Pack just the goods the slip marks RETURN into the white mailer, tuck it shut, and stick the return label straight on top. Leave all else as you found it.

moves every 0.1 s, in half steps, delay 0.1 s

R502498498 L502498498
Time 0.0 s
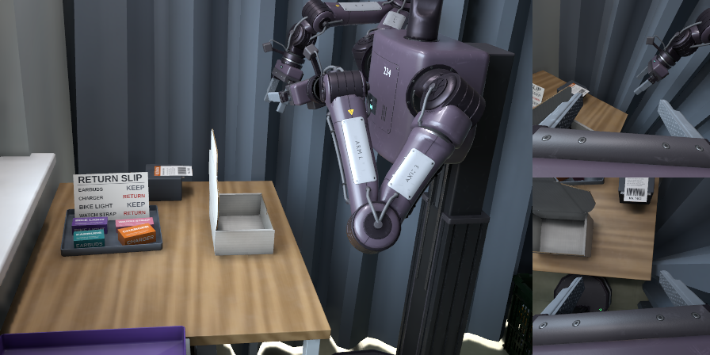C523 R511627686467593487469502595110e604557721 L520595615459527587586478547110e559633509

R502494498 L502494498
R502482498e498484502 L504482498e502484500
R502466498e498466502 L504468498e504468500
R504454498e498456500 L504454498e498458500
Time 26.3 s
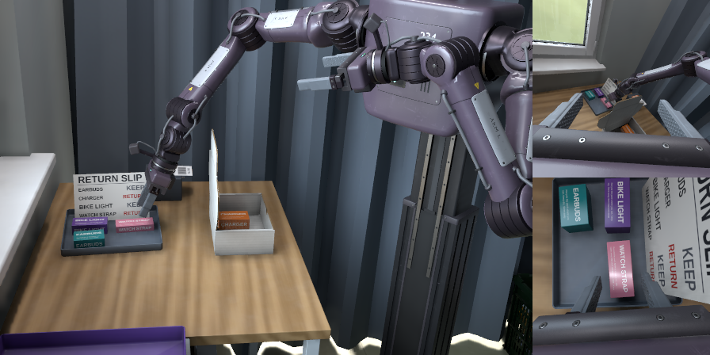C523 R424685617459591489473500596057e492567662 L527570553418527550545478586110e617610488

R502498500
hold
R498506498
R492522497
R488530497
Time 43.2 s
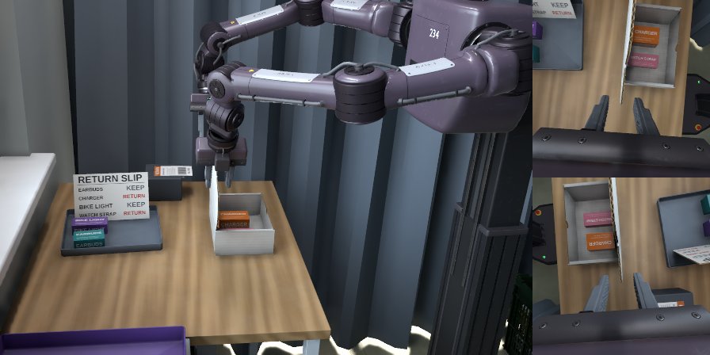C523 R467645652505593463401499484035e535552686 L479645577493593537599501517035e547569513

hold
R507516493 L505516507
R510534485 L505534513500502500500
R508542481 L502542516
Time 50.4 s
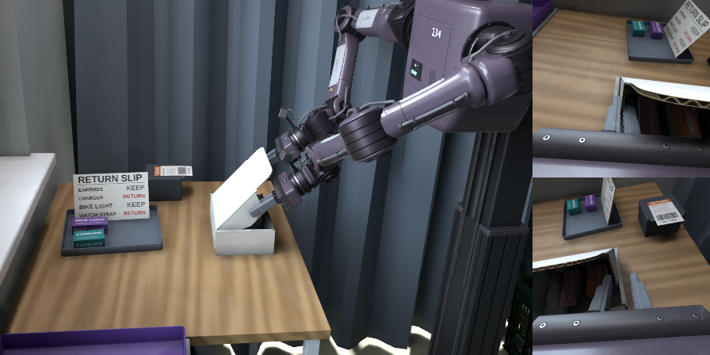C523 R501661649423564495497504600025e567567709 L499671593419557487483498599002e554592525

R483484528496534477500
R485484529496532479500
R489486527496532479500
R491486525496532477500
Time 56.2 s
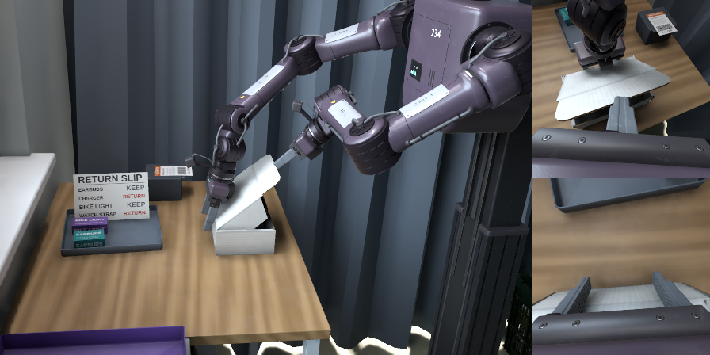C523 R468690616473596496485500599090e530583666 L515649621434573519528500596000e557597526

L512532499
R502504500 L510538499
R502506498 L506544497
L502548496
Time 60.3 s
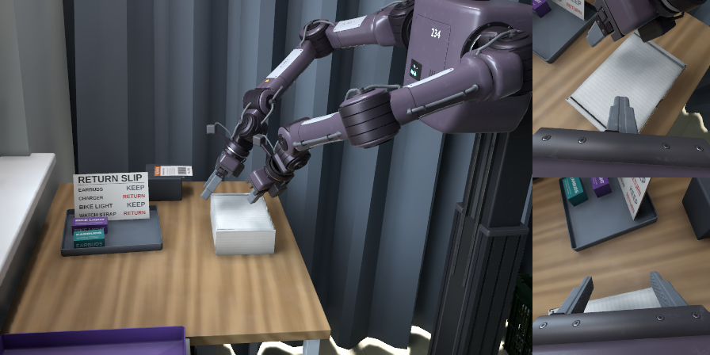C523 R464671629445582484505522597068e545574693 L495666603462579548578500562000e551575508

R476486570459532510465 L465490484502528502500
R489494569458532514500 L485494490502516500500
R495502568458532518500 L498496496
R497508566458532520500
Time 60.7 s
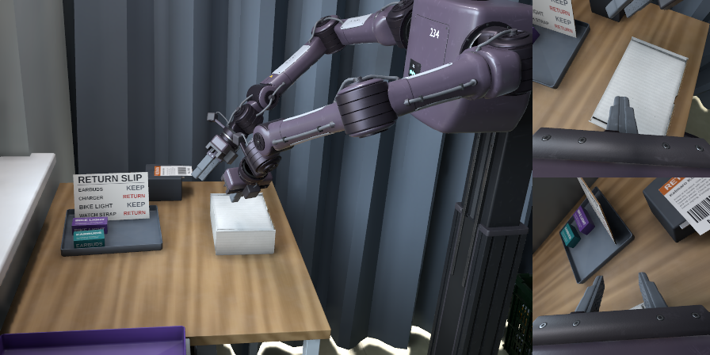C523 R459669645434571474525553581044e555574701 L488664600470577556588500547000e550573509

R497508566458530520500
R497506566458530520500
R499506568458532520500e507530493
R499506568458532520500
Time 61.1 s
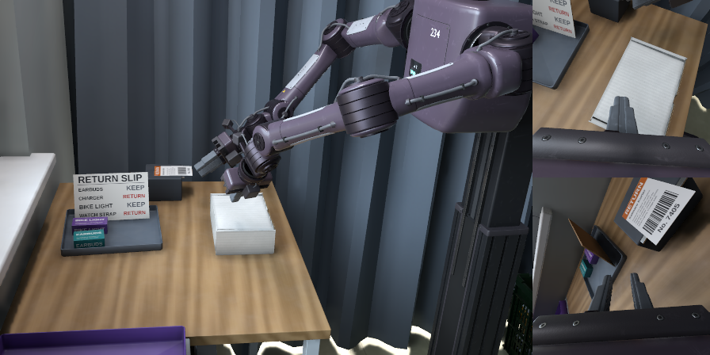C523 R458671659421554471532577556026e559577703 L488664600470577556588500547000e550574509

R499506568460532520500
R499506562464528518500
R500504554468524517500
R501502544472522513500
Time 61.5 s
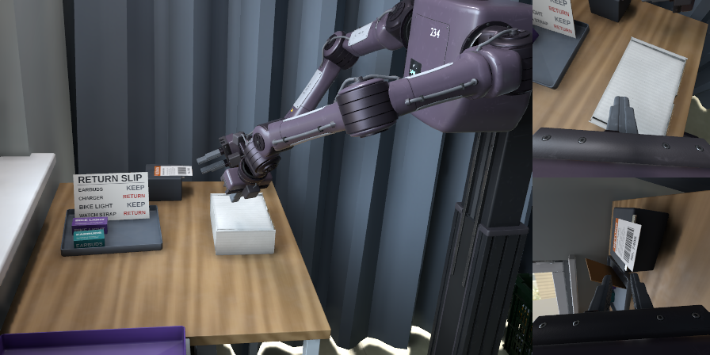C523 R457673676408532479528594518026e562588699 L488664600470577556588500547000e550573509

R503500532479516510500
R502498518489508505500
hold
L502498498
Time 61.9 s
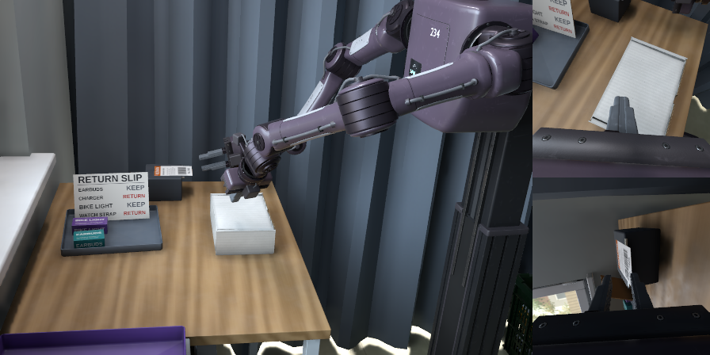C523 R458673682404524484524597503026e563592697 L488664600470577556588500548000e550573509

hold
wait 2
R488510495499500506500
R475522493499502510500
R473520493499502510500
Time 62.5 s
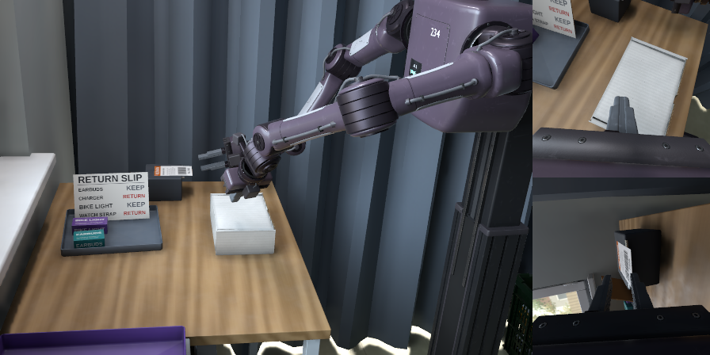C523 R456674682404522484522598503026e562595695 L488664600470577556588500548000e550573509

R475512493499500506500
R477506493
R478500496
R488496497
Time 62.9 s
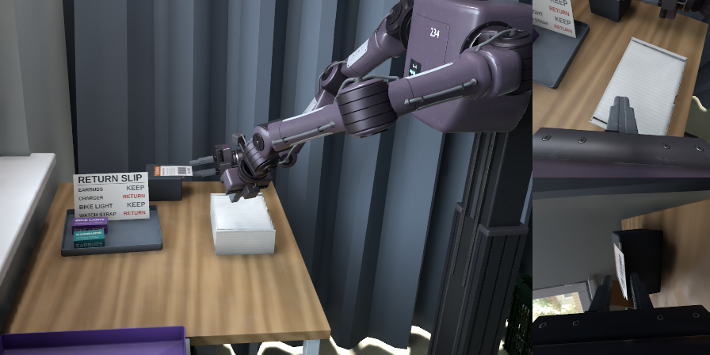C523 R450679680403518484517598502026e559604684 L487664600470577556588500548000e550573509

hold
hold
R504496498500500502474
hold
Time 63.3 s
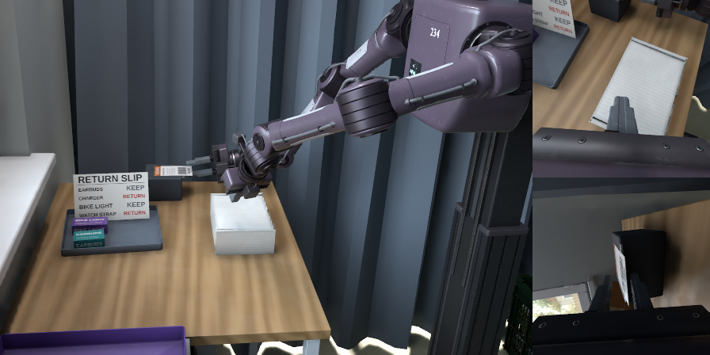C523 R448678680403518485517598502026e558605682 L488664600470577556588500548000e550573509

hold
R502496500
hold
hold
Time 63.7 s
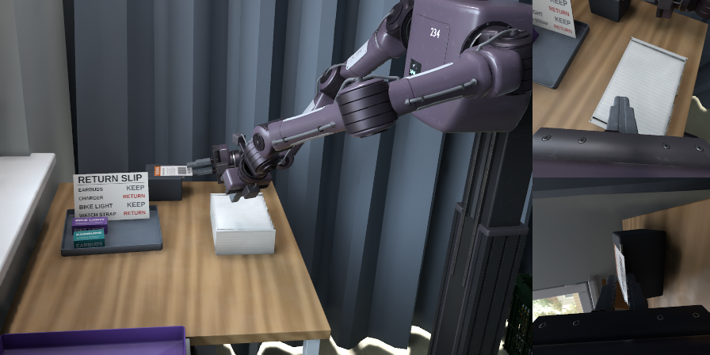C523 R448679680403517484517599502008e558606682 L488664600470577556588500548000e550573509

hold
hold
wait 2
R504494496
hold
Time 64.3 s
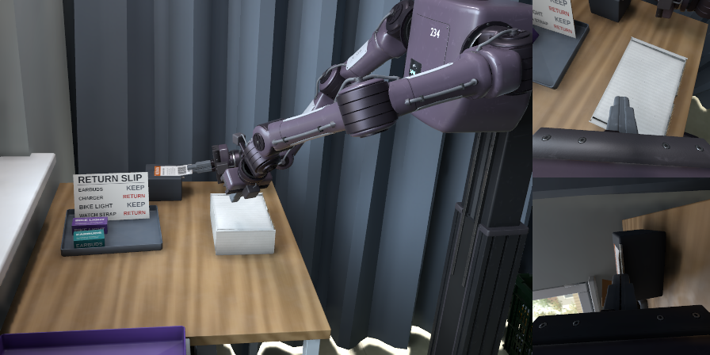C523 R448679680403517485517599502000e558606682 L488664600470577556588500548000e550573509

hold
R502472498
R500448496
R504432496
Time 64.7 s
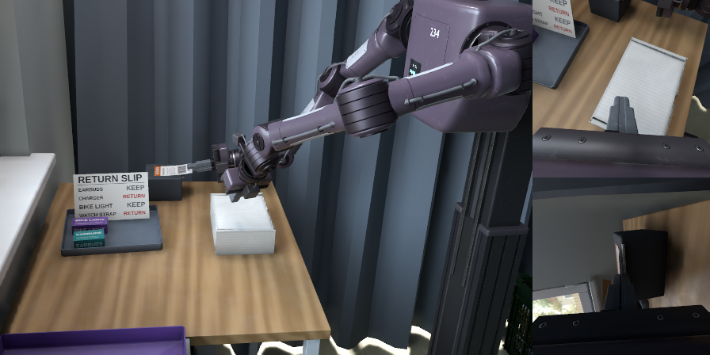C523 R447676680403517485517599502000e559603685 L487664600470577556588500547000e550573509

R511426493
R527442473502500496500e505438547
R544464448501500492500
R553482433501500490500
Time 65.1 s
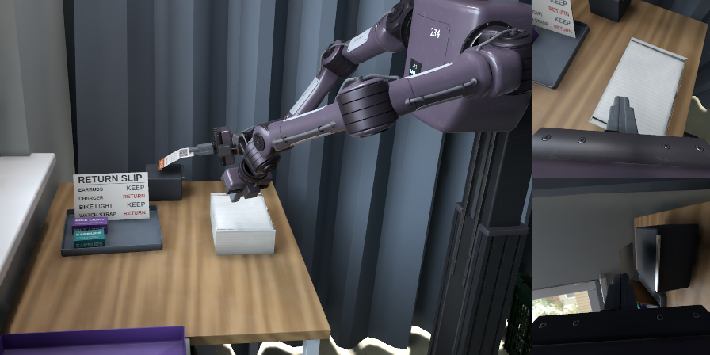C523 R450663678403518485518598503000e560589698 L488664600470577556588500548000e550573509

R558494426501498490500
R560498424501498490500
R560500424501500490500
R562500426501500490500
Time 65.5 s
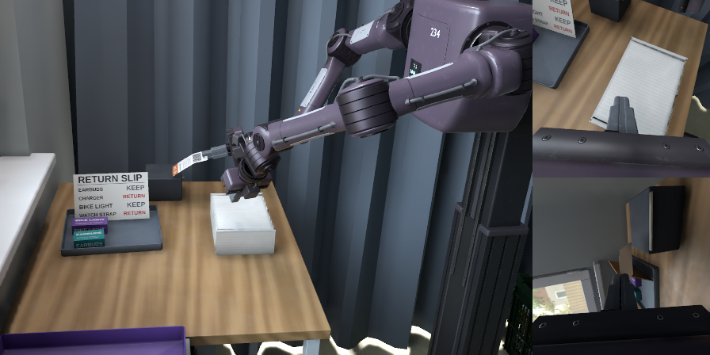C523 R462661662405526485526596504000e564583702 L488664600470577556588500548000e550574509

R560500426503500490500
R560498426503500490500
R560500424501498490500
R560500426501500490500e491518487
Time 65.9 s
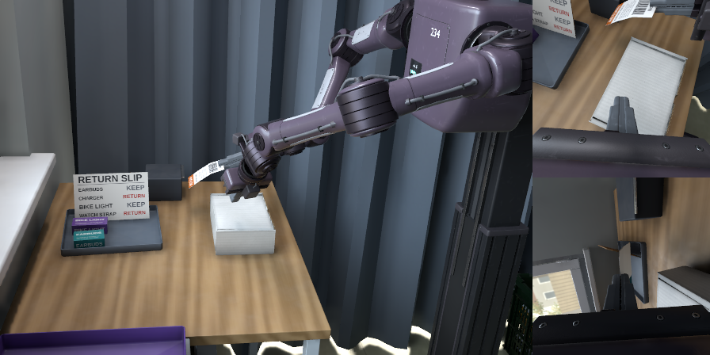C523 R477661644408535486535593506000e565584702 L488664600470577556588500548000e550574509

R560500426501500490500e488522483
R558498424501500490500
R560500428501500490500
R553500435501500492500
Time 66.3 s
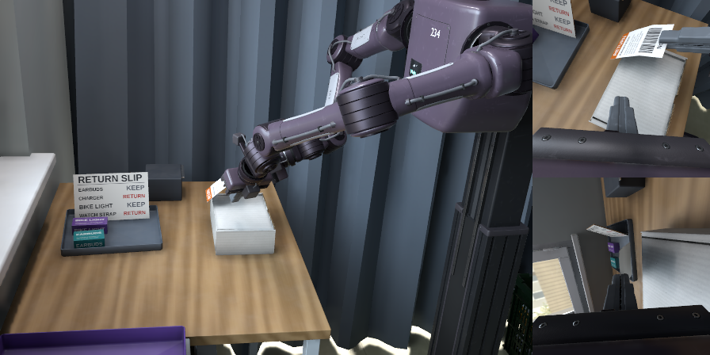C523 R489661629410542486542591506000e563588700 L488664600470577556588500548000e550574509

R544498448501500494500
R525498470
hold
hold
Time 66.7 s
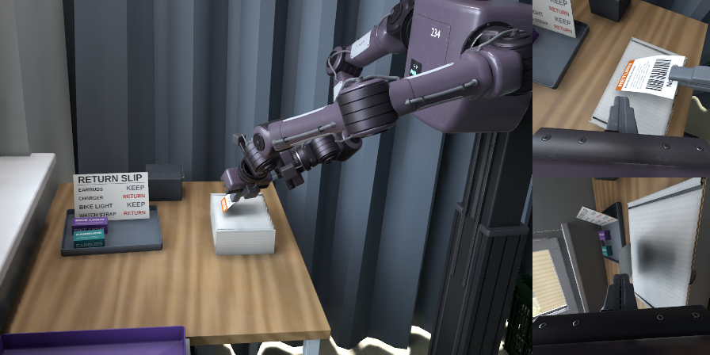C523 R498661618413547486546589507000e563595695 L488664600470577556588500548000e550574509

hold
hold
hold
hold
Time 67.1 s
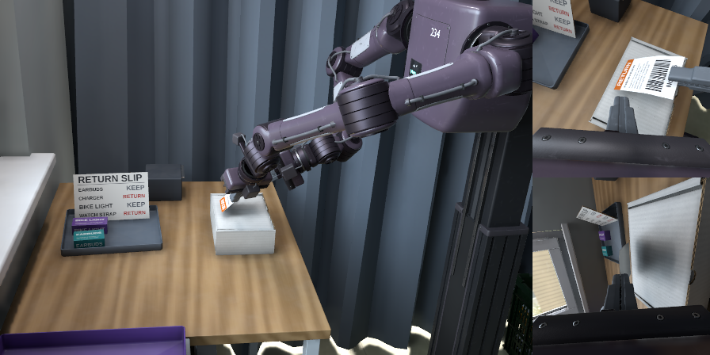C523 R497662619413546486546589507000e563595695 L488664600470577556588500548000e550574509

R502500498
hold
hold
hold
R504516498
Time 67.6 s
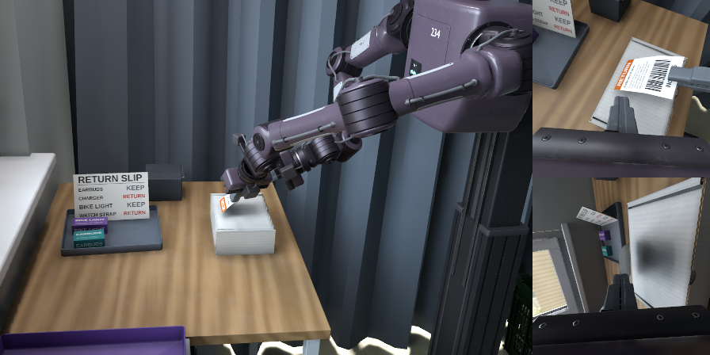C523 R497662619413546486546589507000e563595695 L488664600470577556588500548000e550574509

R506534499 L502500502500498500500
R512538499 L494506519500494500500
R516534502 L488512541500488500500
R518532502 L484518559500482500500
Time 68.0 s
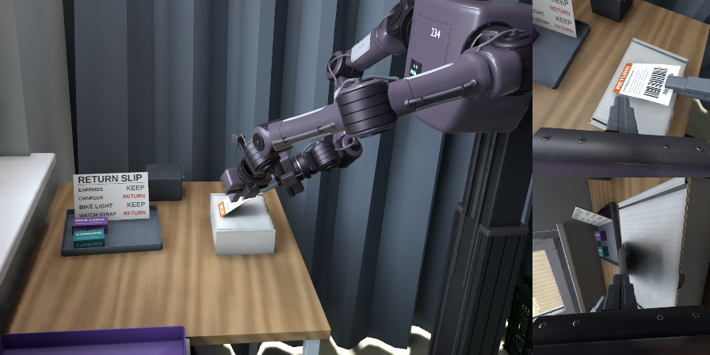C523 R498668619413546486546589507000e564598693 L487665602469577555587500549000e549574511

R518532502e497514488 L481522564500480500500
R514530501 L484528555500484502500
R510526499502500500500 L486534539500488502500
R510516497 L494538517500492500500
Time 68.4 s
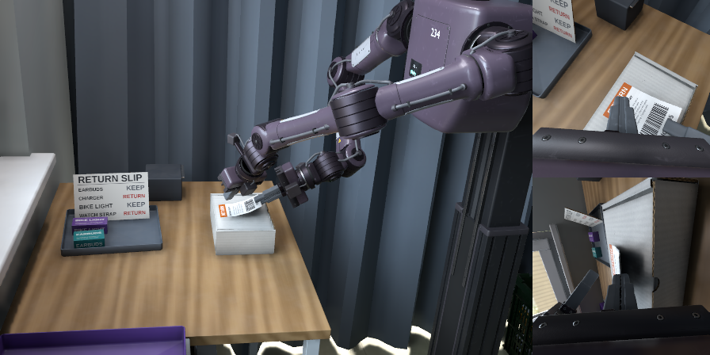C523 R502676620412546486546589507000e564602690 L482672616461578550579500561000e550583529

L502536504
L502528498
R502498498500500500513 L504520498
L502510496
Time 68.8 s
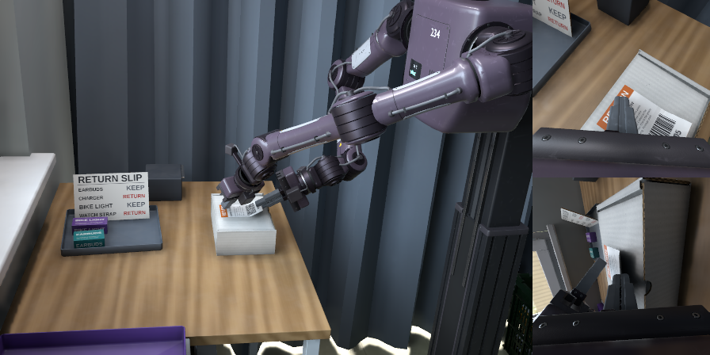C523 R502678619412546486546589507000e565602690 L481679618461578549578500563000e551586533

hold
hold
hold
hold
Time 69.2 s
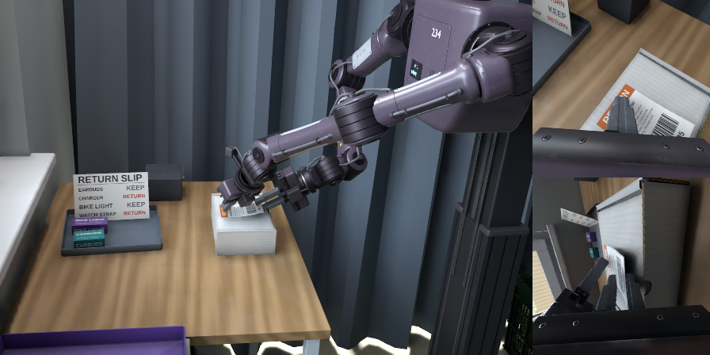C523 R502678619413546486546589507013e564602690 L481679618460577549578500563000e551587534

hold
hold
R502500500
hold
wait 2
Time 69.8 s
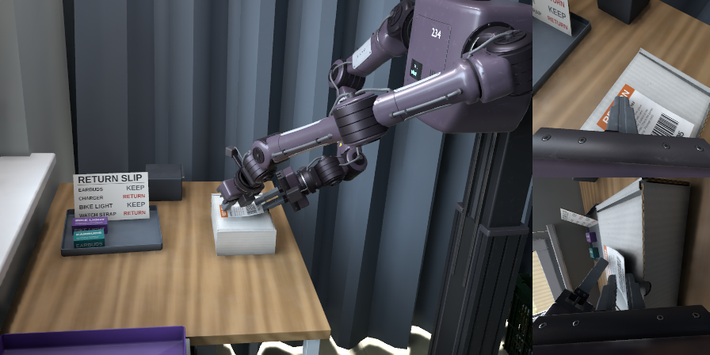C523 R502678619413546486546589507013e565602690 L481679618460577549578500563000e551587534

R524494505 L504492498
R543488511500500500537 L512480499
R544478525 L540478504
R532468536 L566490507
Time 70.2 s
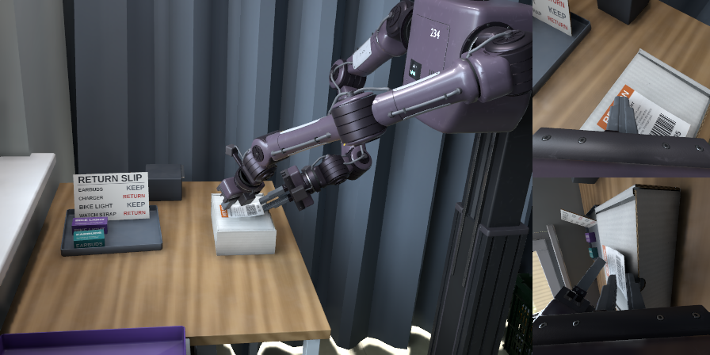C523 R507677621413547486546588507013e566602691 L482678618460578549578500563000e551586532

R523466545 L550512505
R515464546 L518526502
R511464547 L502518500
R511464549 L500506498
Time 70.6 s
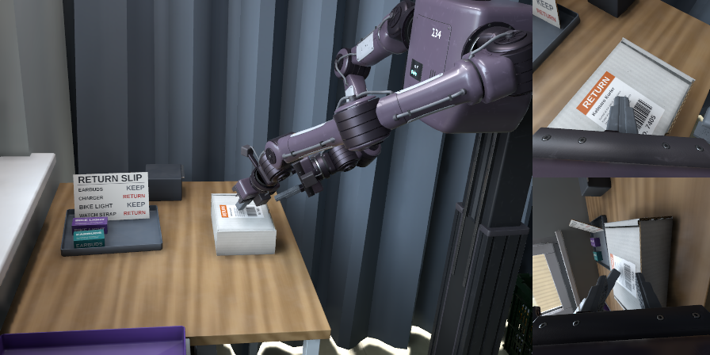C523 R512670630413547486546588507047e569593699 L491680619460578549578500563000e552587529

R513464548
R513464546 L502502496
R511466543 L502490496
R510470539 L508478499
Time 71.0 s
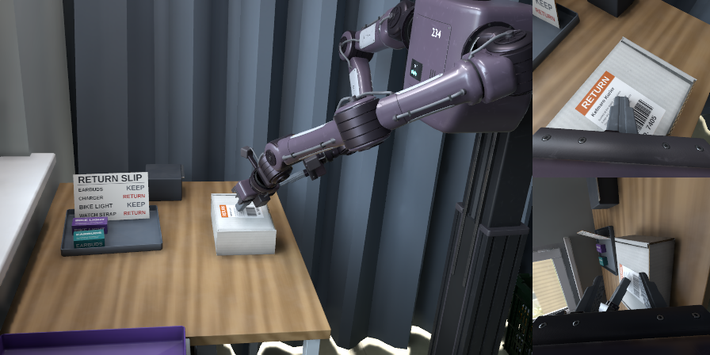C523 R515662641413547486546588507050e572581707 L491680620460577549578500563000e552587529

R508482521 L538478504
R506492505 L566492507
L550512505
L518526502
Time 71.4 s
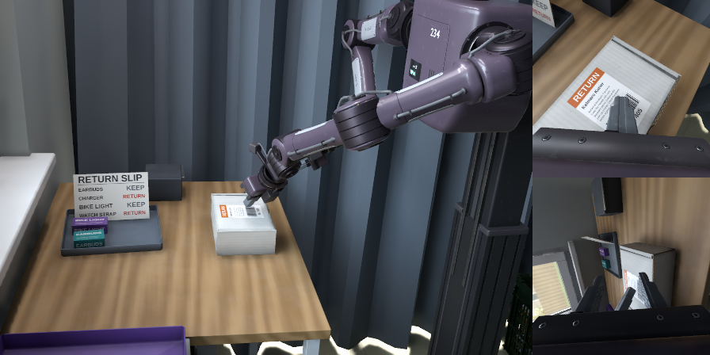C523 R516658647413547486546588507050e574575710 L498677621460578549578500563000e551586524

L502520500
hold
L502504498
hold
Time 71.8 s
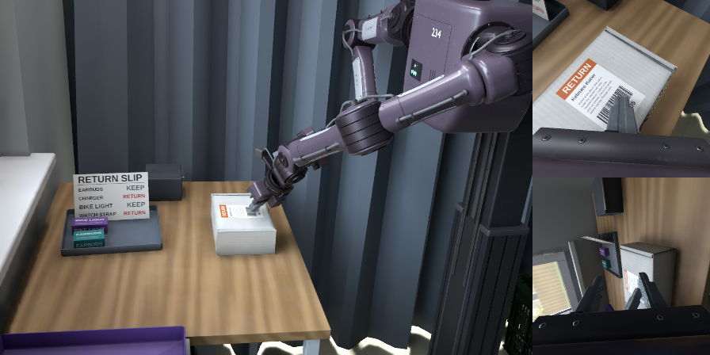C523 R516658647413547486546589507050e574575710 L500680621460577549578500563000e552588525

hold
L502480496
L505454490500500500540
R502498498 L513438469500500500540
L524440440500500500540
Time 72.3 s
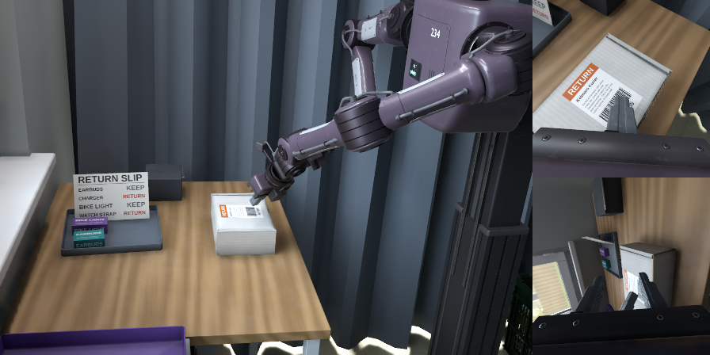C523 R515658647413547486546588507050e574575710 L501674619460578549578500563000e551586522

L530442427500500500540
L532446427500500500531
L527454438
L521466452
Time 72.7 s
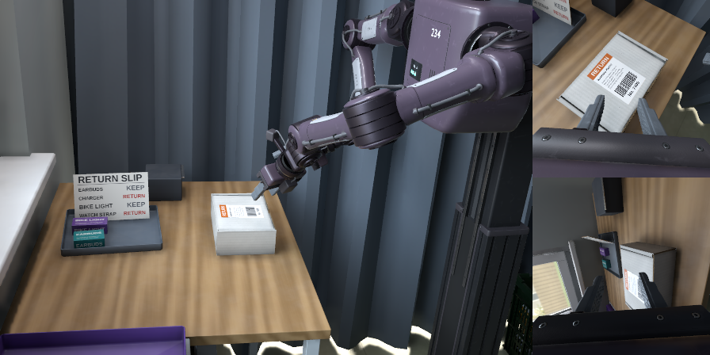C523 R516658647413547486546589507050e574575710 L507662604460578549577500563050e552577504

L513482475
L505494492
hold
hold
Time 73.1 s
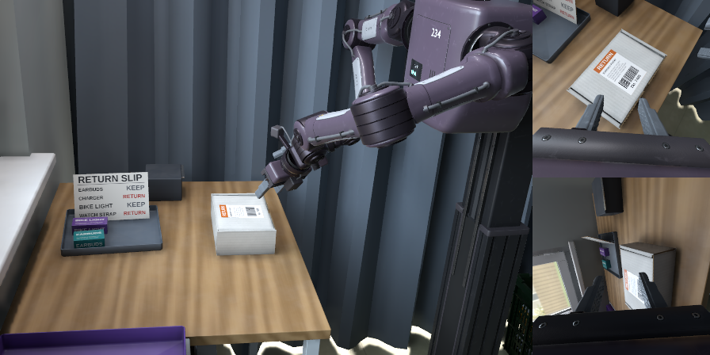C523 R516658647413547486546589507050e574575710 L509659599460578549578500563050e555574497

hold
hold
L502498498
hold
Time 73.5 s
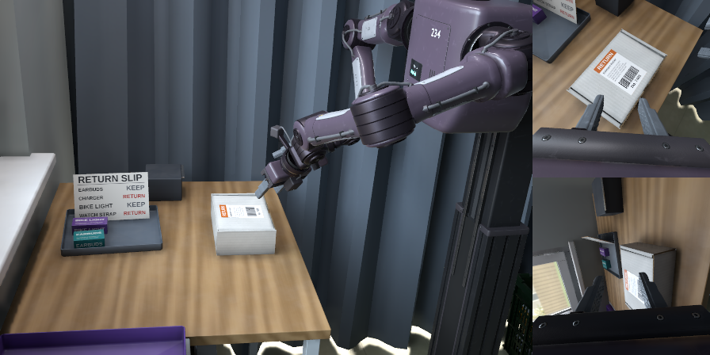C523 R516658647413547486546589507050e574575710 L509659599460578549578500563050e555574497

hold
hold
hold
hold
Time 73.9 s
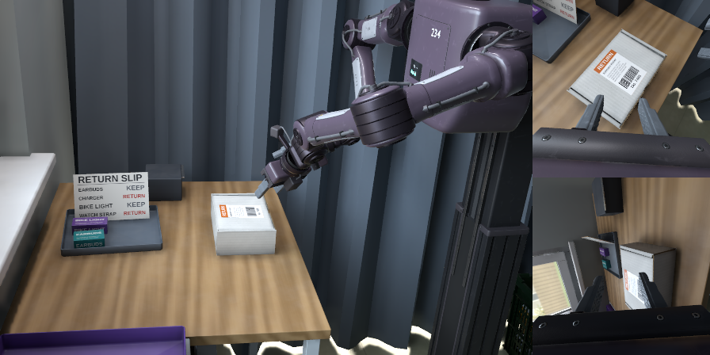C523 R516658647413547486546588507050e574575710 L509658599460578549578500563050e555574497

done
